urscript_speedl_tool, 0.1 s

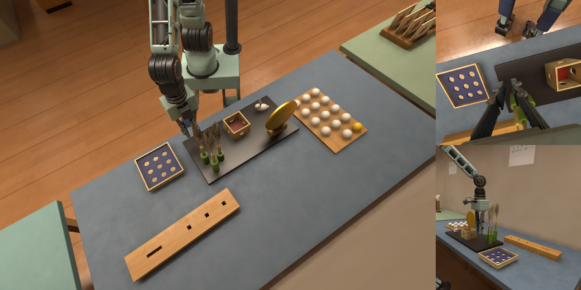R -152 648 412, 4 100 -3, 85 -1 53, 18. Base. Camera 772, -7 88 47, 100 8 0

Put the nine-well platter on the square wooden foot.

speedl(in_tool([-0.002, -0.212, 0.057, -0.01, 0.14, 0.00]), a=5)
rq_move(221)
set_base([0.000, 0.000, 0.00])
